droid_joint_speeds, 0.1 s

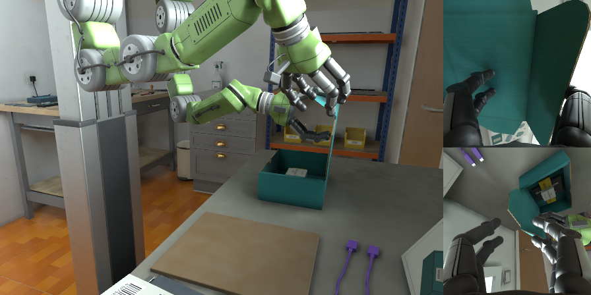R joints 13 9 79 33 84 -130 -101, 624 -177 1110, 31 52 -79, -85 52 1, 51, tips 18 -34 146, 18 34 147, -18 34 146, -18 -34 147. L joints -33 -9 31 89 -38 -52 -117, 633 -1 1051, 99 2 -16, 16 0 99, 77, tips 19 47 146, 18 -46 147, -18 -47 146, -18 48 146. Torso joints 742. Base. Camera 682 -833 1189, -37 89 -27, 92 38 1

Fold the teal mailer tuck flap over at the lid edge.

[0.01, -0.05, 0.05, 0.02, 0.02, -0.02, 0.01, 0.59, 0.000, 0.000, 0.000, 0.000, 0.000, 0.000, 0.000, 0.000, 0.000, 0.000, 0.000, 0.000, -0.02, 0.05, -0.38, -0.01, -1.02, 0.37, 0.79, 0.21, -0.001, 0.058, -0.001, 0.000, -0.028, 0.001, 0.000, -0.017, 0.001, 0.000, 0.055, -0.005, 0.001, 0.000, 0.000, 0.00]
